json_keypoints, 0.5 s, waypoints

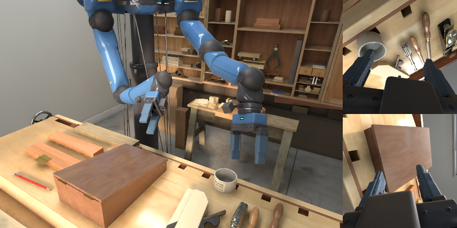R 601 -82 120, 77 -41 -49, 35 -36 86, 60. L 853 164 117, 46 -19 -87, 88 18 43, 94. Camera 1354 -178 512, -88 21 -42, 23 97 1
{"right": {"points": [508.5, -32.1, 178.0, 586.7, -67.6, 85.0, 615.1, -96.3, 154.5]}, "left": {"points": [797.5, 186.6, 221.4, 903.4, 174.4, 142.0, 802.6, 153.8, 92.8]}}

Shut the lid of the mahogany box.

{"done": true}
